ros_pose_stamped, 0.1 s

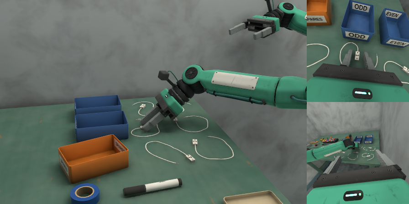R 459 -27 250, 29 92 -25, 95 -31 -2, 110. L 550 394 15, 46 61 -65, 80 -60 0, 37. Camera -93 1093 470, 61 -70 -37, -75 -66 0
right_pose: {position: {x: 0.4590, y: -0.0273, z: 0.2503}, orientation: {x: -0.643, y: -0.459, z: -0.490, w: 0.368}}
right_gripper: {position: 0.1100}
left_pose: {position: {x: 0.5499, y: 0.3943, z: 0.0154}, orientation: {x: -0.812, y: -0.407, z: -0.375, w: 0.187}}
left_gripper: {position: 0.0366}

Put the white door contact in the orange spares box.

right_pose: {position: {x: 0.4592, y: -0.0273, z: 0.2502}, orientation: {x: -0.643, y: -0.460, z: -0.490, w: 0.368}}
left_pose: {position: {x: 0.5500, y: 0.3951, z: 0.0150}, orientation: {x: -0.812, y: -0.408, z: -0.374, w: 0.186}}
left_gripper: {position: 0.0000}
